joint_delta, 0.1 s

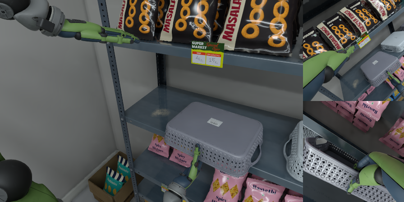R joints 53 102 46 132 -63 -93 90, 536 -116 54, 49 -1 87, 87 -1 -49, 0, tips 15 31 147, 23 44 143, 6 46 143. L joints -40 -21 13 116 140 -59 -137, 355 90 393, 23 -7 -97, -94 26 -24, 31, tips 62 -122 85, 27 -162 112, 4 -173 119. Torso joints 513. Camera 13 -332 606, 67 53 -52, 58 -81 -7

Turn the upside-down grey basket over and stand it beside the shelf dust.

R498496512526507492476500t503536493i494479487m499488493 L500500500500500500500501t501500500i500500500m500500500
